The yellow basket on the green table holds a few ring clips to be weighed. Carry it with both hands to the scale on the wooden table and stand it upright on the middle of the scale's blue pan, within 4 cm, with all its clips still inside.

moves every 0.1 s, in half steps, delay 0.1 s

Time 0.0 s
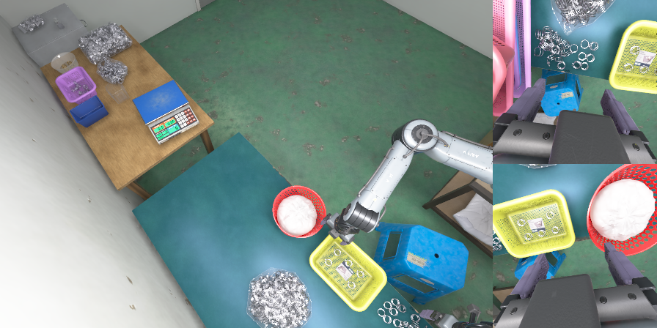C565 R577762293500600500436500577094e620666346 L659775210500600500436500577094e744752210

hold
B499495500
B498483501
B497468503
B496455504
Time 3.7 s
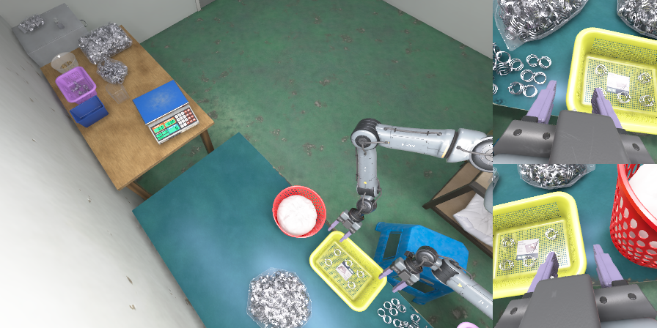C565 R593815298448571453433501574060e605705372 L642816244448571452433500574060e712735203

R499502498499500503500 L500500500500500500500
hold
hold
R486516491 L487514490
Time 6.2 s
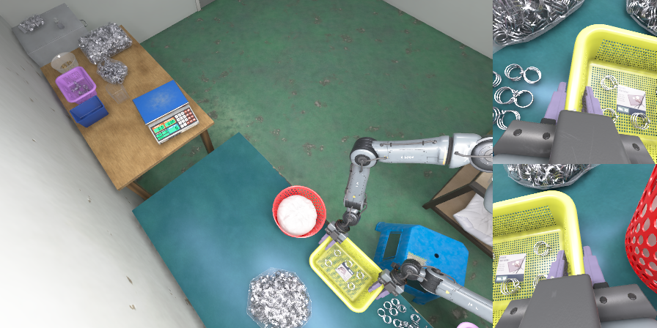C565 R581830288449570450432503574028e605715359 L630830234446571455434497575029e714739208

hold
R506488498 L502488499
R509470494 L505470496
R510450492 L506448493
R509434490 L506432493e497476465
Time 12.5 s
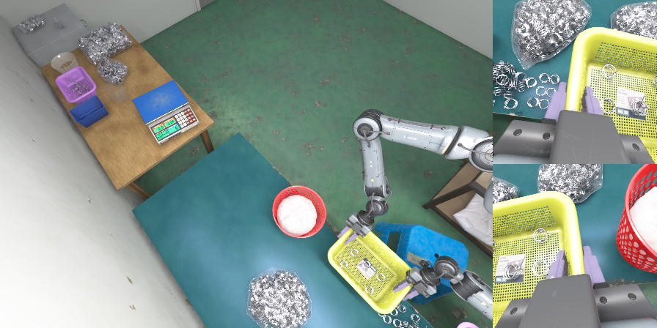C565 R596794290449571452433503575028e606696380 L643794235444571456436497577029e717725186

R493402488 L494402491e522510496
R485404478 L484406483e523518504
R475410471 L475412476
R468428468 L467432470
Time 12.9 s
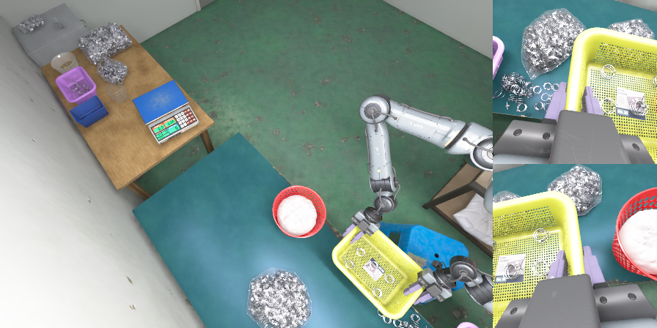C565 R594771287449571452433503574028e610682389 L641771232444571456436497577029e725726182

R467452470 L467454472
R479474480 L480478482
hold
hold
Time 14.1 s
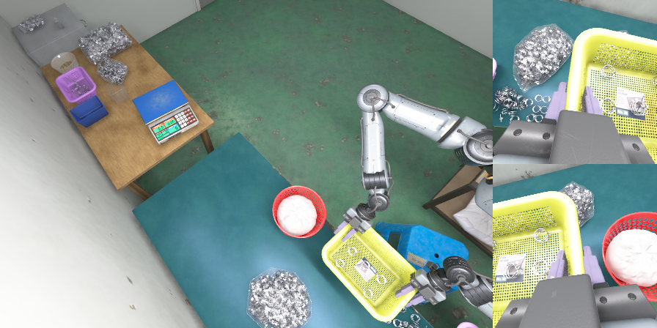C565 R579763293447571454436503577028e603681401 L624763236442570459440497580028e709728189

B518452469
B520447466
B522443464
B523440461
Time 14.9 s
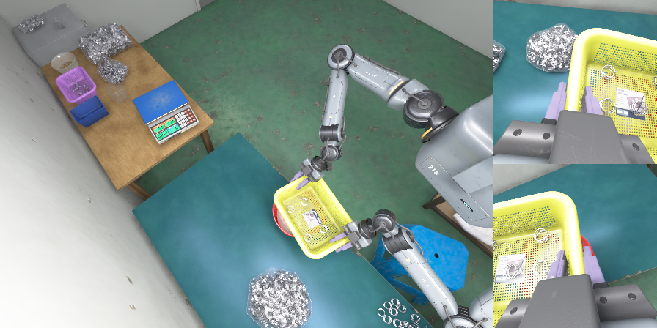C565 R538763354438571466455503589028e585681455 L569762288434570473459497591028e640728225

B523438460
B522441462
B521445465
B519451468
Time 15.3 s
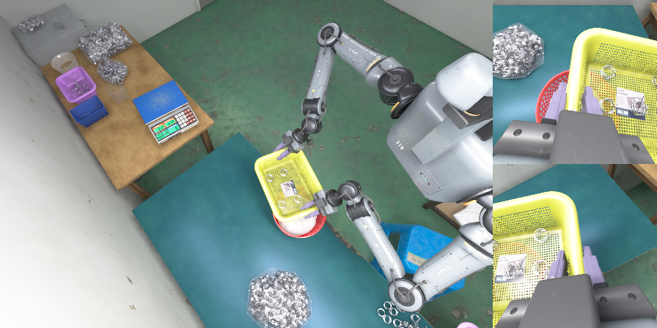C565 R521763391434571474466503594028e580681484 L544762321432570481470497595028e608728249

B517456472
B514462476
B512469480
B509477485
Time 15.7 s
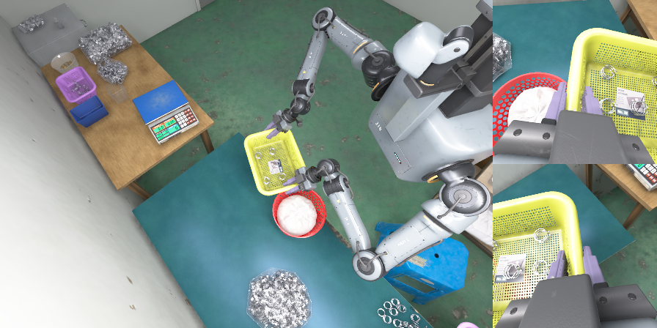C565 R513762414433571479473503596028e579681500 L531762343430570486477497597028e593728263

B506485490
B503493495
B503497497
B507495494
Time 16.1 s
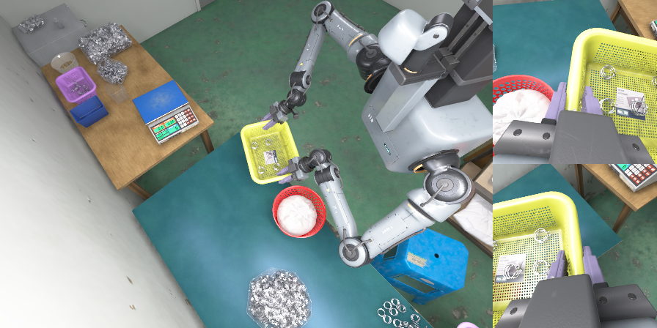C565 R510763425432571482476503597028e579681508 L526762353430570489481497598028e584728272

B514489489
B521482483
B528476478
B533472473
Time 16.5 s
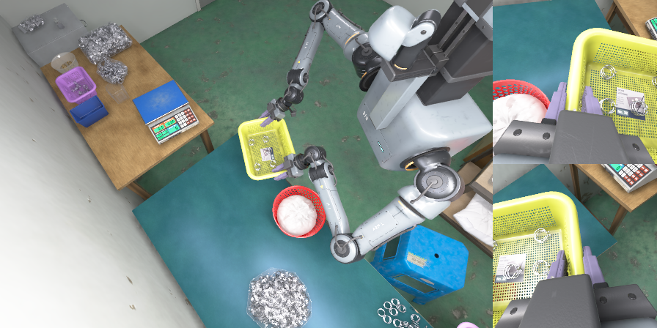C565 R505763433431571484480503598028e576681516 L517763361429570491485497599028e570728279

B538468469
B542464465
B545460462
B548457460
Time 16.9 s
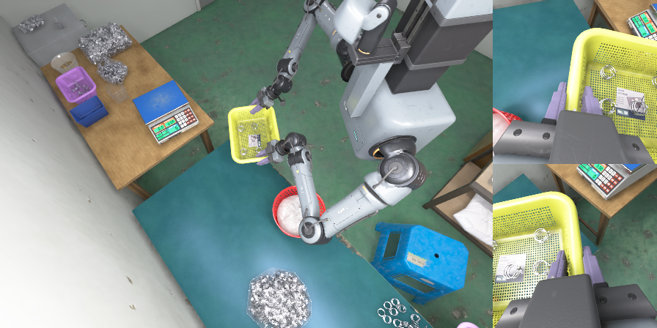C565 R492763457430571491490503599028e571681533 L497762384429570498495497600028e539728298

B550456458
B551455457
B552455457
B551455457
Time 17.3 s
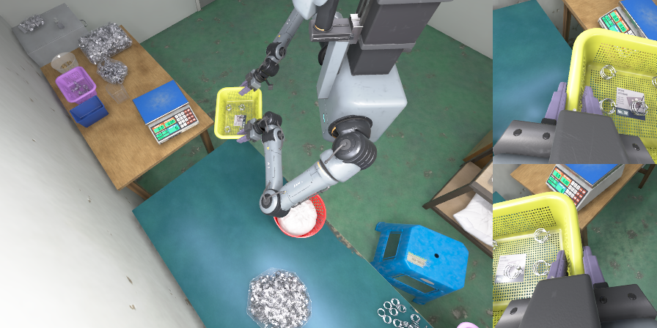C565 R478762490429571500503503600028e567681555 L474762417429570508508497600028e505728326

B550456458
B548457460
B545460463
B541464466
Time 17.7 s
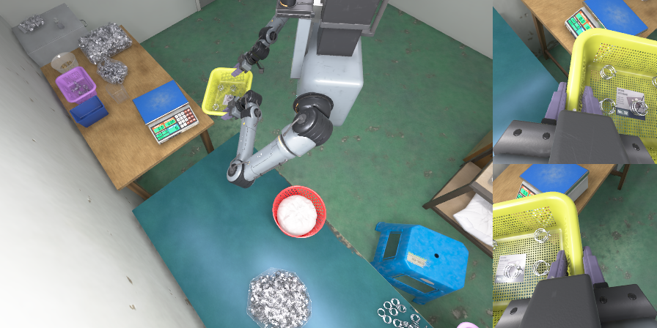C565 R470762520430571508514503599028e566681571 L458762447431570515519497598028e482728350

B537468469
B532473473
B526478478
B520483483
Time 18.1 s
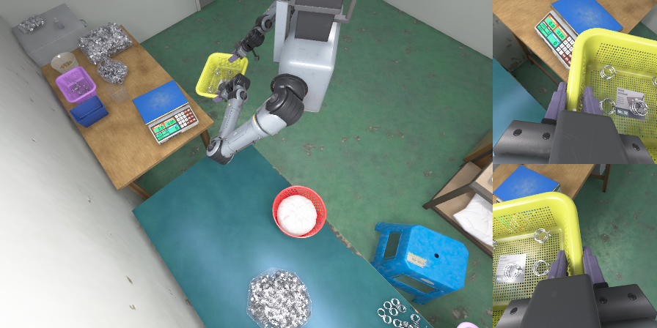C565 R466762548431571515524503597028e566681590 L446762478433570523529497596028e459728379

B514488489
B508494494
hold
hold
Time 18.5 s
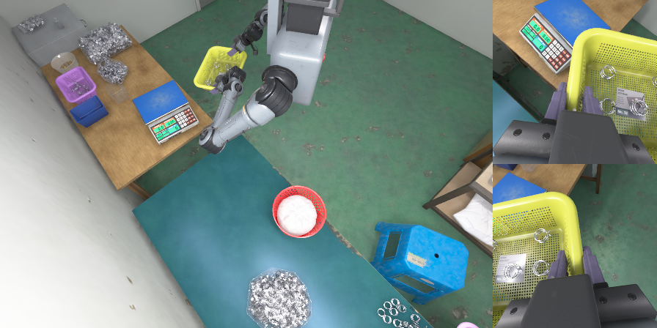C565 R465762556432571518527503596028e567681594 L443762486433570525532497595028e454728386

hold
hold
hold
R500504500500500500500 L500504500500500500500
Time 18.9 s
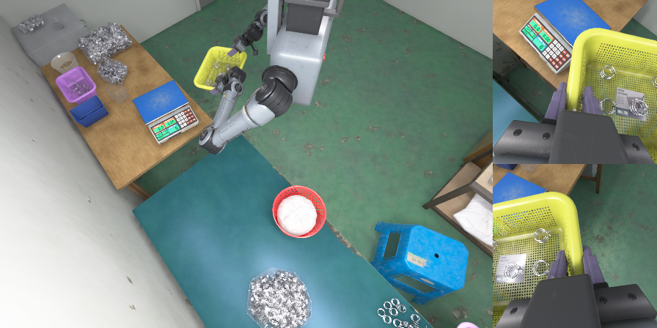C565 R466762556432571517527503596028e567681594 L444762486433570525532497595028e454728386

R500514500e500514500 L500516500e500514500
R502530499e494534500 L502530499e499532509
R500544500e490548502 L500542500e497540514
R500552500e487552501 L500550500e495538515
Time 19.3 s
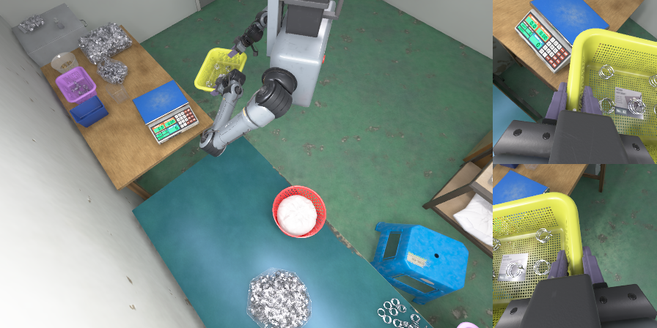C565 R466767556431571514525505597027e568686594 L444767486434570528533494594027e455734384

R500548500e487550501 L500548500e495538515
R500542500e489546500 L500542500e497538514
R500536500e492542501 L500536500e497538514
R500536500e490544502 L500536500e497538514
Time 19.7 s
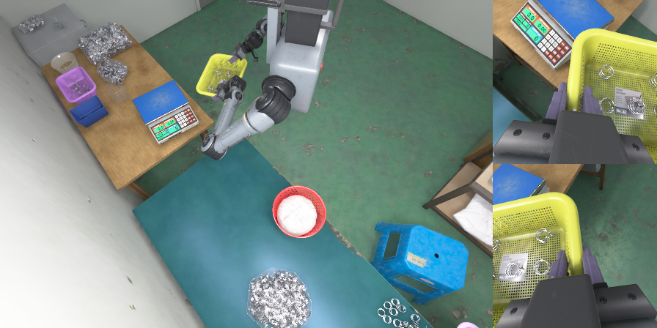C565 R466778556431571514525505597027e567695594 L444778486434570528533494594027e455743384

R500538500e492544501 L500538500e497540514
R500540500e490546502 L500540500e497538514
R500536500e492544501 L500536500e497538514
R498526501e494540500 L500526500e497540514
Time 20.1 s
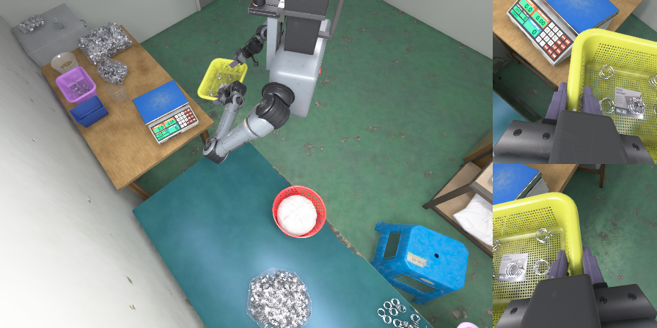C565 R466786556431571514525505597027e568704594 L444786486435570528533494594027e455751384

R500512500 L500512500e497526514
hold
L498498501
hold
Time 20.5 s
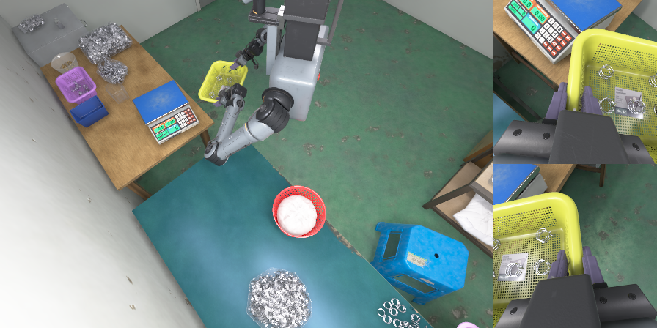C565 R466789556431571514525505597027e568706594 L444789486434570528533494594027e455755384

hold
R485502500 L484502498
R466502496 L466502496
R444500495 L442500495
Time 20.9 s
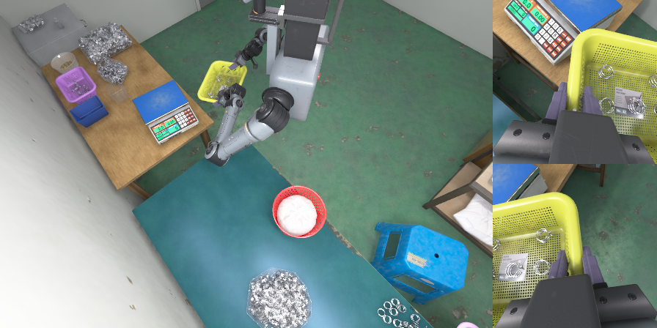C565 R464789555431571514525505597027e567707594 L442789486435570528534494594027e455755383

R426500493 L426500493
R410502491 L410500491
R399502489e390528490 L399500491
R394500489 L395500490
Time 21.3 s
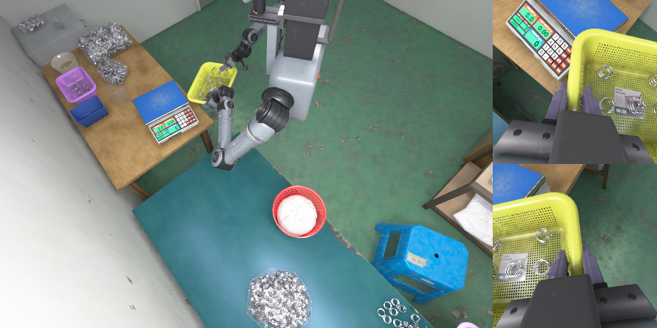C565 R444789553431571514525505597027e547713594 L422789484435570528534494594027e465764379

R395500490 L393498491
R397502490 L395500490
R394502489e400518467 L395500490
R394500489e402514460 L393498491
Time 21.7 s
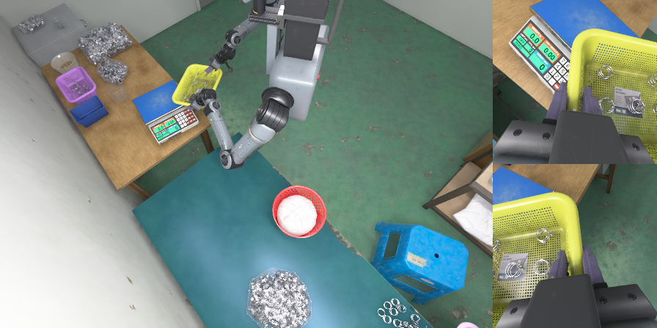C565 R421790551431571514525505597027e527718588 L399790481435570528534494594027e472769385

R392498489e404512454 L391496492
R394500489e408512449 L393498491
R396500488e410510443 L393498491
R395500486e412508436 L393498491
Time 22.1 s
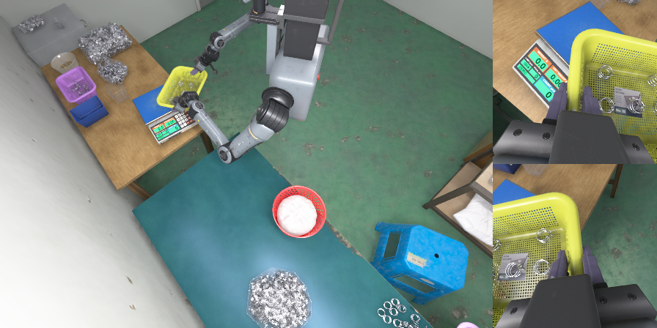C565 R401790549431571514525505597027e513720582 L379790480435570529535494594027e469768392

R393502487e416508430 L395498490
R393504487e413506418 L395502490
R398510487e416506409 L397506490
R412514486e426506407 L410510491
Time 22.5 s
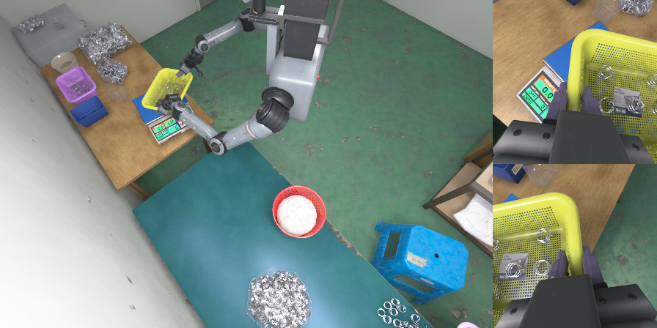C565 R375792547431571513525506597027e492722563 L353792477435570529535493594026e457757402

R428516488 L429512494
R451516492 L449514497
R469514493 L467512498
R485508495 L483506500
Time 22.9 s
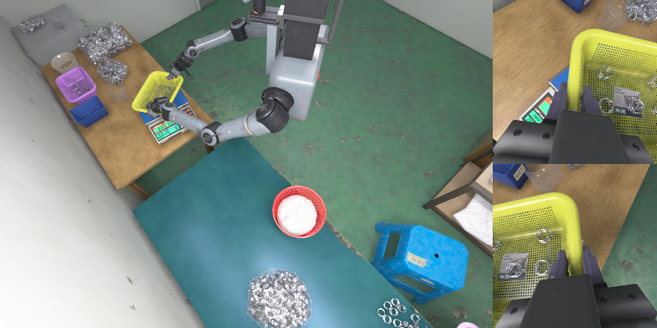C565 R363795546431571513525506597026e483723549 L341795476435570529535493594026e450748408

R494502496
hold
hold
R499500498
R499504498 L499502503
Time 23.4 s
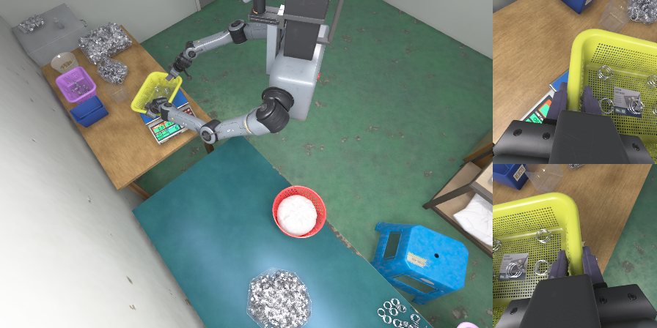C565 R363796545431571513525506597026e482724548 L340795476435570529535493594026e450747409

R499510498 L499508503
R499512498 L499510503
R500512496 L499510503
R503516497 L503512501
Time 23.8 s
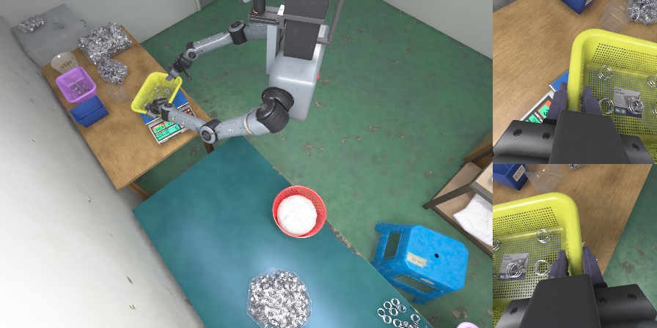C565 R362797546430570514525506597026e482725547 L340797476434569529534493594026e450747409

R502500499500500500500 L502498499500500500500
hold
R500498500503500497500 L500498500
hold
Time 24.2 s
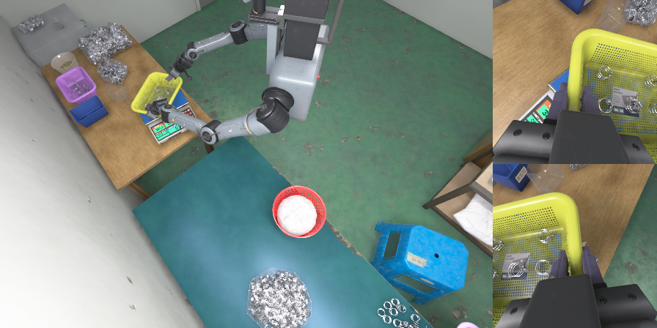C565 R362797546429569512525508597025e483725548 L340797476435569532535490593025e450748409

hold
hold
R500500500506502498534 L500500500494498500535
hold
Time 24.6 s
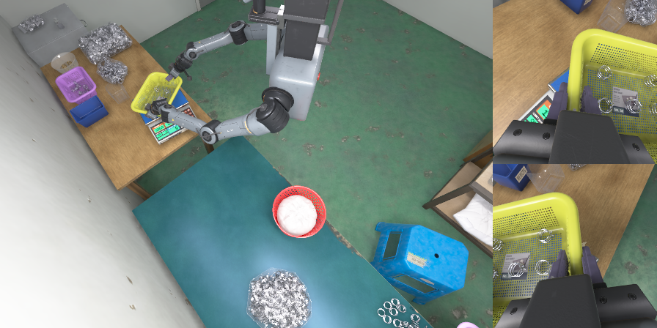C565 R362797546429570512524508597025e483725548 L340797476435569532535490593025e450747409

hold
hold
L499502498494498502500
hold
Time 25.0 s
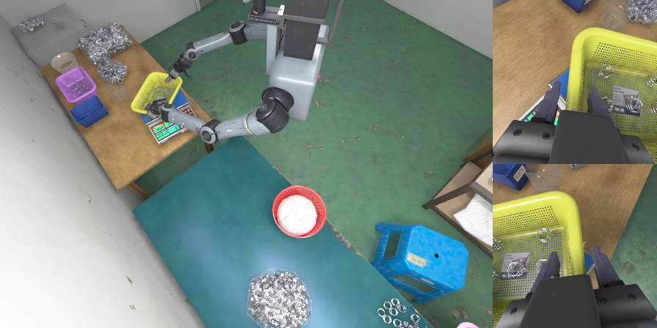C565 R362797545430570514525506597059e482725547 L340797476434569530534492594060e450747409

L500498500498500501500
hold
R504494500 L504494499
R518480497 L517480493
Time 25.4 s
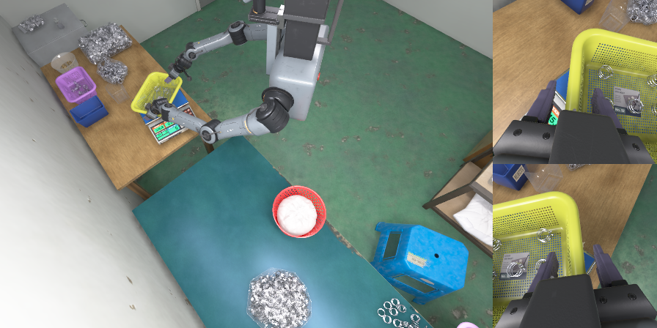C565 R363796545430570514525506597059e483724548 L340796476434569529534493594060e450748409

R535460495 L533462485
R553440492 L549444478
R562428488e545470575 L559430474
R562428488e541466563 L556428473
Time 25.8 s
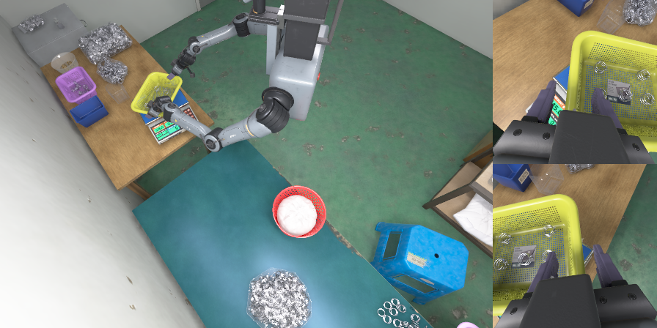C565 R373784543430570514525506597059e491720563 L351784472434569529534493594060e456756399

R550442491 L545442478
R526468494 L523468488
hold
hold
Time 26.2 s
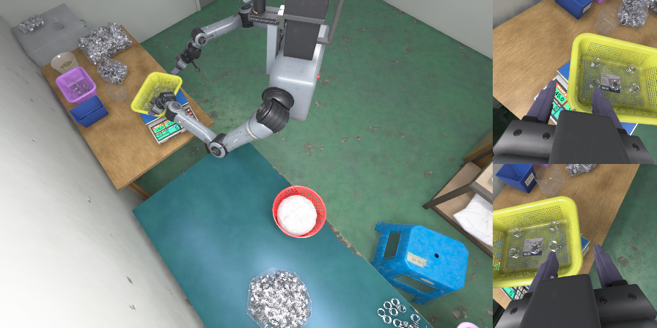C565 R380776542430570514525506597059e495716568 L357776469434569529534493594060e459759397

R500500500
L502500499
hold
hold
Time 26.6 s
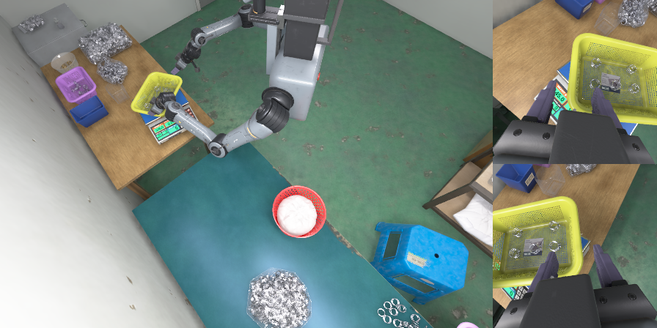C565 R380776542430570514525506597059e495716568 L357776469434569529534493594060e459759397

hold
hold
hold
hold
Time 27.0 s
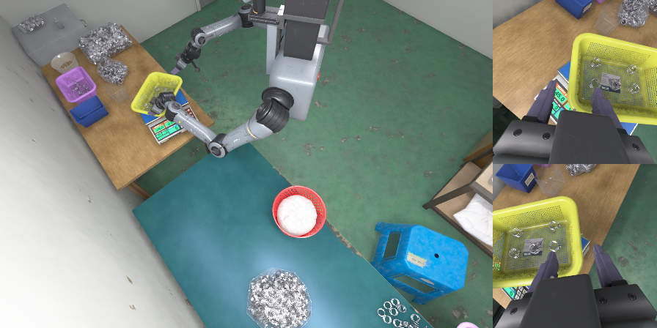C565 R380776542430570514525506597059e495716569 L357776469434569529534493594060e459759397

hold
hold
hold
hold
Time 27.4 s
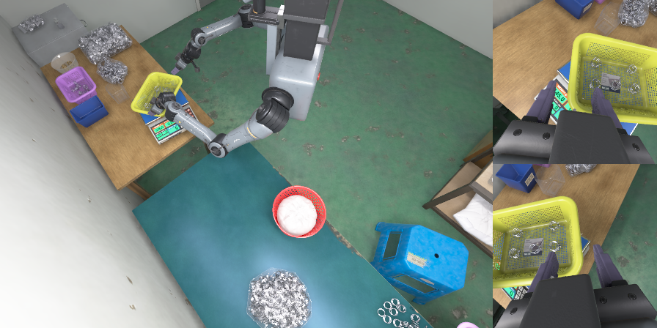C565 R380776542430570514525506597059e495716569 L357776468434569529534493594060e459759397

done
